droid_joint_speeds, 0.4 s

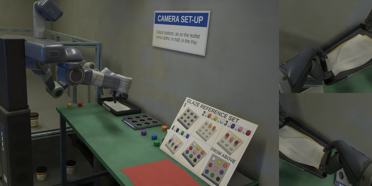R joints 2 76 -87 70 36 -78 87, 596 53 94, 7 7 -100, 98 -20 6, 47, tips 15 16 124, 24 78 125, 6 78 125, -10 40 66, -21 39 59. L joints 30 46 -29 73 34 -75 -9, 638 261 95, 3 -9 -100, -98 19 -5, 47, tips 15 -16 124, 24 -78 125, 6 -78 125, -10 -40 66, -22 -39 60. Torso joints 607. Base. Camera -517 -1306 627, 67 70 -26, 73 -68 6

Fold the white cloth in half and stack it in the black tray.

[-0.02, 0.02, 0.05, -0.13, 0.19, 0.11, -0.13, 0.51, 0.000, 0.000, 0.000, 0.000, 0.000, 0.000, 0.000, 0.000, 0.000, 0.000, 0.000, 0.000, 0.000, 0.000, 0.000, 0.05, -0.07, 0.01, 0.08, 0.04, -0.09, -0.02, 0.51, 0.000, 0.000, 0.000, 0.000, 0.000, 0.000, 0.000, 0.000, 0.000, 0.000, 0.000, 0.000, 0.000, 0.000, 0.000, 0.000, 0.000, 0.000, 0.000]
